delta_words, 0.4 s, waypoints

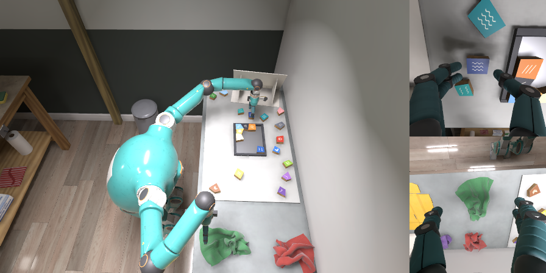R -20 1152 395, 0 100 0, 4 0 100, 126, tips 0 -75 146, 12 74 147, -12 74 147. L 284 1346 1209, 0 100 0, -8 0 -100, 57, tips 0 37 145, 12 -37 146, -12 -36 146. Base. Camera 1412, -2 80 60, 100 2 0

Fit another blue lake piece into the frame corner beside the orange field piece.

Rt500500500 L left 1 down 22 near 1 close 1t500498500i500502500m500502500 B500500500
